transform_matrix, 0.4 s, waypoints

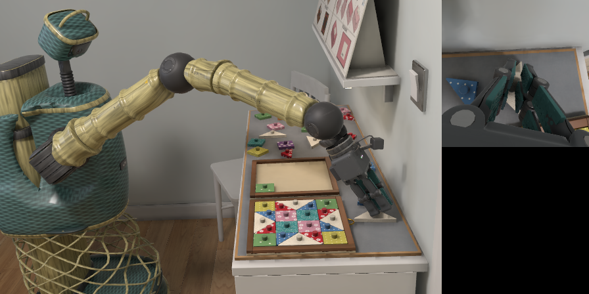R 1034 -526 47, 52 -14 -84, -26 -97 -1, 12. Base. Camera 904 -1588 629, -19 91 -37, 98 17 -9
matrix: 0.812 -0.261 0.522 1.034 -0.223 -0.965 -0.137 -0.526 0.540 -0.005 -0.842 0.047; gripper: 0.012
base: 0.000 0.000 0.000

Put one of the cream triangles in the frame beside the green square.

matrix: 0.812 -0.261 0.521 1.033 -0.220 -0.965 -0.140 -0.524 0.540 -0.001 -0.842 0.065; gripper: 0.000
